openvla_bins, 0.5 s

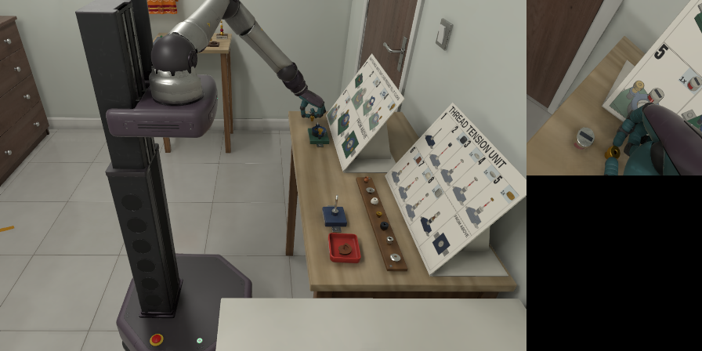R 200 -230 1632, -1 82 57, 100 0 1, 7, tips 18 31 106, 18 61 108, 6 44 74, -10 40 66, -21 39 60. Base. Camera 1563, 1 -82 -57

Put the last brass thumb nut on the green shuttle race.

128 128 128 128 128 128 3 128 132 127 128 125 126 128 128 126 128 128 127 128 128 127 128 128 128
